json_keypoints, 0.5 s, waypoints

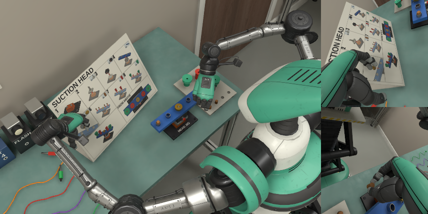R 347 -33 971, -2 1 -100, -58 81 2, 1, tips 15 36 125, 16 58 126, 7 45 63, -10 43 56, -22 42 51. L 520 419 1051, 1 0 -100, -51 86 0, 65, tips 15 -7 125, 24 -87 126, 7 -87 125, -10 -41 66, -21 -39 59. Base. Camera -102 610 2099, 41 -37 -83, -68 -74 -1
{"right": {"points": [349.8, -34.1, 1090.5, 352.8, -41.5, 970.4, 340.8, -24.7, 970.8], "thumb": [14.7, 36.2, 124.7], "index": [16.0, 58.2, 125.5], "middle": [6.8, 45.4, 63.0], "ring": [-10.5, 42.6, 56.2], "little": [-22.0, 41.8, 51.1]}, "left": {"points": [519.7, 418.5, 1171.1, 498.6, 455.0, 1051.0, 542.1, 382.0, 1051.3], "thumb": [15.0, -6.8, 124.6], "index": [24.0, -86.9, 125.8], "middle": [6.5, -86.7, 125.4], "ring": [-9.8, -40.6, 66.0], "little": [-21.4, -38.7, 59.5]}, "base": [0.0, 0.0, 0.000]}

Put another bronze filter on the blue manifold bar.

{"right": {"points": [405.1, 76.4, 1115.5, 404.4, 72.4, 995.1, 396.6, 90.8, 996.2], "thumb": [15.9, 48.2, 121.1], "index": [17.7, 47.0, 121.6], "middle": [6.7, 44.0, 63.7], "ring": [-10.2, 42.4, 56.2], "little": [-21.1, 40.4, 51.6]}, "left": {"points": [519.5, 418.1, 1171.5, 498.8, 455.1, 1051.4, 541.8, 381.5, 1051.6], "thumb": [15.0, -7.1, 124.6], "index": [24.0, -87.1, 125.8], "middle": [6.5, -86.4, 125.5], "little": [-20.8, -39.6, 58.9]}, "base": [0.0, 0.0, -0.001]}
